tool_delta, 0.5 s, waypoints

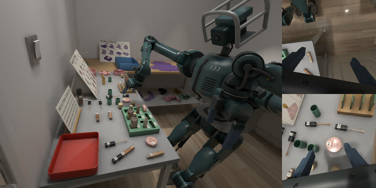R -39 408 878, -41 83 38, 73 5 68, 72. L 268 268 349, 0 100 0, -5 0 -100, 110. Base. Camera 1305, 5 43 90, 99 -11 0

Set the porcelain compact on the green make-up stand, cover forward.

R495513543511512476500 L500500500500500500500 B500500500
